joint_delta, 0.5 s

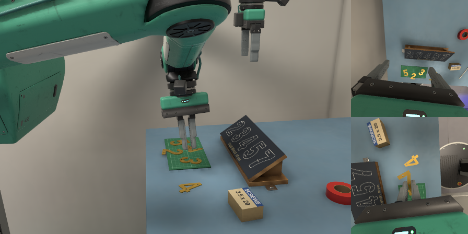R joints 102 10 -110 108 91 -81 -2, 479 5 82, 10 -19 -98, -99 -14 -7, 10. L joints 106 35 -94 83 -78 97 -132, 660 202 268, 0 0 -100, 0 -100 0, 110. Torso joints 601. Camera 456 -701 388, -1 95 -32, 100 0 -3

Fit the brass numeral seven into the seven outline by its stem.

R549514437519334550147498
